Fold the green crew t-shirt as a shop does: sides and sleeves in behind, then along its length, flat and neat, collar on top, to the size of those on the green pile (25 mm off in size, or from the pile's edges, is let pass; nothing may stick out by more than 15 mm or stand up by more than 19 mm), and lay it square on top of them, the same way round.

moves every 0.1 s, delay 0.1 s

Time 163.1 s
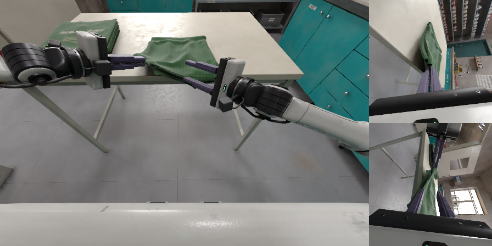C555 R499567349431515571515407534042e609576267 L464564359561538569525407528004e368528261 E500555

R483504503499503512500e458555480
R484505504499502510500e459544481
R488503503499502507500e468530485
R492502502499501505500e478518490
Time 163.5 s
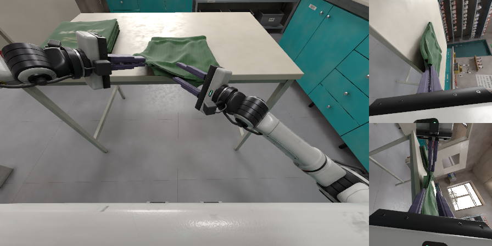C555 R492569351432505573531412535037e592595260 L464564359561538569525407528004e368528261 E500555

R496501501e489508495
Re497503498
hold
hold
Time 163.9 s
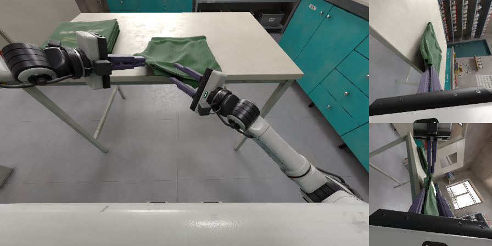C555 R490569351433504574534413535037e589597258 L464563359561538569525407528004e368528261 E500555

R499500502
R497500504501501501500
R496501507e490504500
R496502510500500500500e490503503
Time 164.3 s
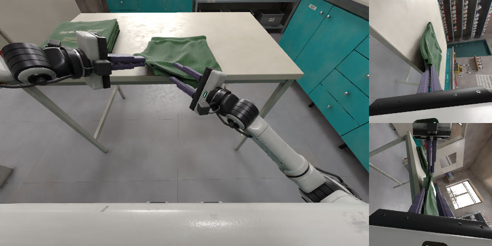C555 R489569353433502574535413534037e587598259 L464563359561538570525407528004e368528261 E500555

R496502511e490501505
R495502511e490501505
R495502511e490501505
R495502511e490501505
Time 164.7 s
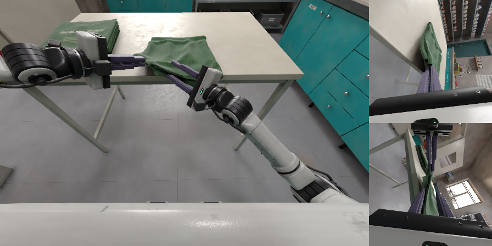C555 R487570358433503574535413535037e582598261 L464564359561538570525407528004e368528261 E500555

R495502511e491500505
R496501510e491500505
R497501508e492501503
R498501505e493502501
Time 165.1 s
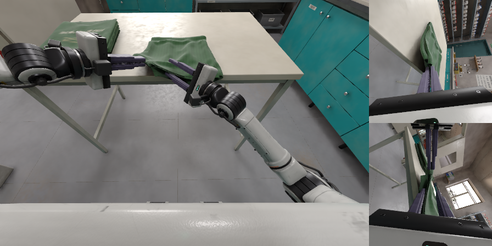C555 R486570362433503574535413535037e579598263 L464564359561538570525407528004e368528261 E500555

R499501502
hold
hold
hold
